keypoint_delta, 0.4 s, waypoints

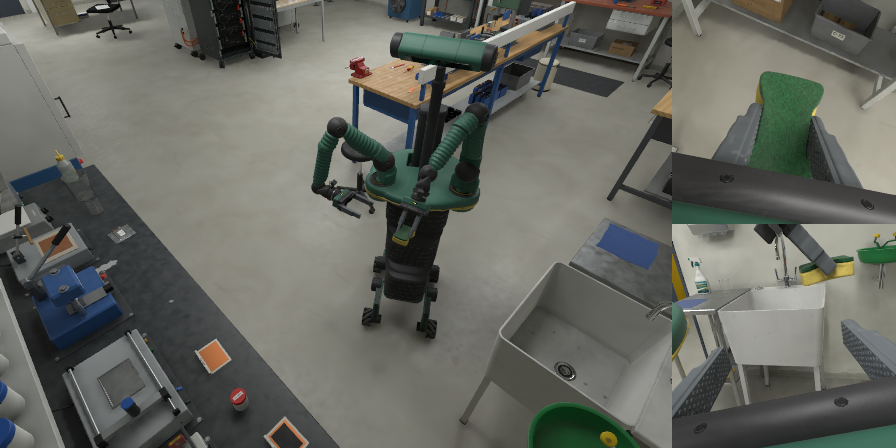R 116 1135 1320, 83 9 -55, -54 -12 -83, 110. L 268 1091 1117, -37 75 -55, -83 0 56, 44. Base. Camera 1328, -1 68 73, 100 1 0

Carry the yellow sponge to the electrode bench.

R500500500501500501501499501 L501500500503499498495499503 B538412470
